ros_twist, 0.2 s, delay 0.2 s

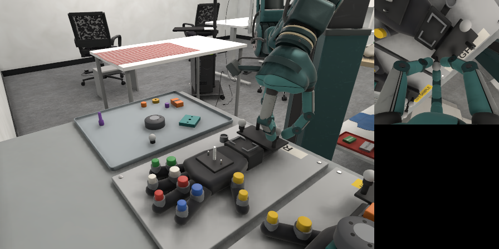R 94 401 86, 0 0 -100, -66 -76 0, 17, tips 0 -17 151, 15 9 152, -15 8 152. Base. Camera 211 845 332, 12 -88 -47, -99 -12 -3

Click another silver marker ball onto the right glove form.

twist: {linear: {x: 0.000, y: 0.000, z: 0.002}, angular: {x: 0.00, y: 0.00, z: 0.00}}
gripper: {position: 0.021}
thumb: {thumb_x: 0.000, thumb_y: 0.000, thumb_z: 0.000}
index: {index_x: -0.005, index_y: -0.003, index_z: 0.005}
middle: {middle_x: 0.005, middle_y: -0.002, middle_z: -0.001}
cmd_vel: {linear: {x: 0.000, y: 0.000}, angular: {z: 0.00}}
